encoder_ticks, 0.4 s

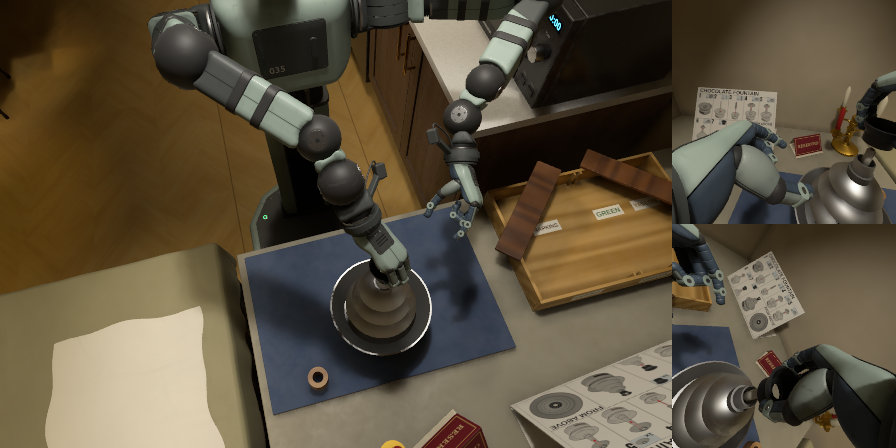R joints 127 -4 48 74 31 -16 -28, 594 71 344, 0 0 -100, 87 50 0, 36, tips 13 14 104, 18 62 105, 3 64 105, -10 60 102. L joints 114 71 58 128 24 33 -4, 529 202 320, 41 -67 -62, -86 -51 -1, 38, tips 13 -5 104, 13 -74 105, 5 -37 62, -8 -34 55. Torso joints 820. Base. Camera 900 -66 1113, -47 8 -88, 23 97 -4
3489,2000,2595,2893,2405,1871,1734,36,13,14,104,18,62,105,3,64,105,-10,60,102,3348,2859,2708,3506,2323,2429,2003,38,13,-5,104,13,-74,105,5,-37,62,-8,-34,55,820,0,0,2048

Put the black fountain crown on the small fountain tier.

3492,2006,2606,2931,2411,1917,1742,21,13,31,101,18,53,103,3,58,104,-11,58,101,3348,2859,2708,3506,2322,2429,2003,38,13,-4,104,13,-74,105,5,-37,62,-8,-34,55,820,0,0,2048
